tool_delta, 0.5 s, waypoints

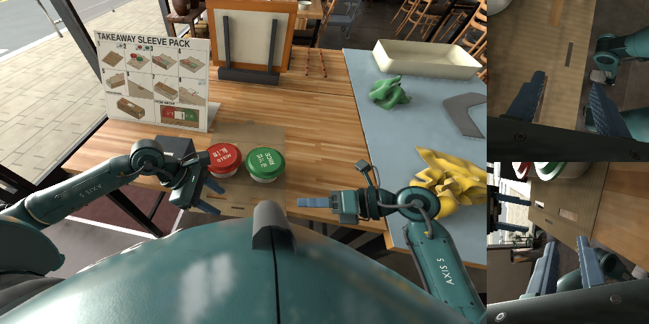R 153 441 214, -81 53 26, 59 74 33, 22. L -69 466 233, 60 80 -7, -12 0 -99, 52. Base. Head 7 52. Camera 507, 0 79 62, 100 0 0

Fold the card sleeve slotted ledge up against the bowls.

R500500500 L492500524501501499500 B500500500
